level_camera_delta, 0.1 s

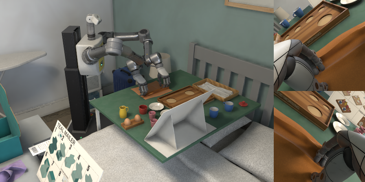R 33 962 1795, 1 100 0, 59 0 -81, 22, tips 15 31 134, 25 70 135, 6 70 135, -11 70 131. L 192 961 1904, 0 100 0, -59 0 81, 27, tips 15 -29 134, 25 -72 136, 6 -72 135, -12 -73 132. Base. Camera 978, -1 47 88, 100 1 0

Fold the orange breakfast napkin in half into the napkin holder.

R500502501500500500501t500500500i500500500m500501500r500501500 L501502500500500500499t500500500i500500500m500499500r500499500 B500500500
